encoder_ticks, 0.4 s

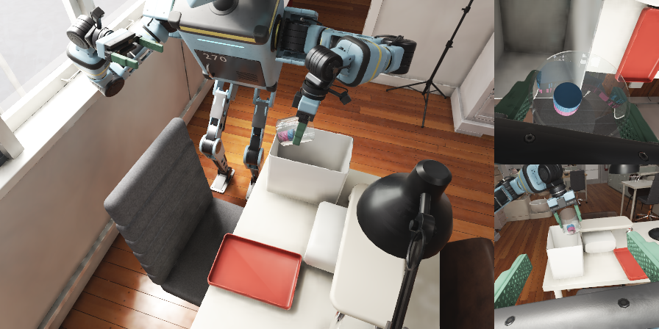R joints 83 29 -10 117 -74 74 -24, 461 -105 1159, 10 99 -11, 99 -8 15, 110. L joints 149 73 -98 117 100 -88 -48, 470 349 1005, 26 -10 -96, 96 -3 26, 79. Torso joints 342. Camera 1159 403 1669, -61 -19 -77, -30 95 1
2995,2380,1934,3378,1201,2885,1771,110,3749,2882,933,3384,3181,1046,1502,79,342

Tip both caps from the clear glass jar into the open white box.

2994,2380,1934,3377,1201,2886,1770,110,3709,3051,956,3434,3289,1166,1442,69,342
